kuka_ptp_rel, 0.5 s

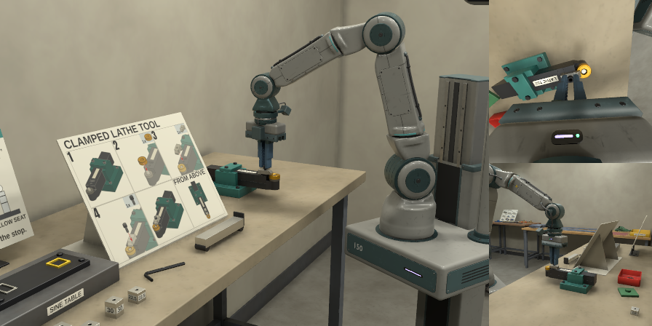R joints 27 8 -26 114 4 59 107, 313 -315 950, 0 0 -100, -32 95 0, 11. Torso joints 402. Base. Camera 1290 1109 1388, -52 -82 -25, -84 54 0

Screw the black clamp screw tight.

PTP_REL {A1 -3.58, A2 0.32, A3 -3.85, A4 -0.01, A5 0.51, A6 0.05, A7 37.31}
GRIP(0.0)
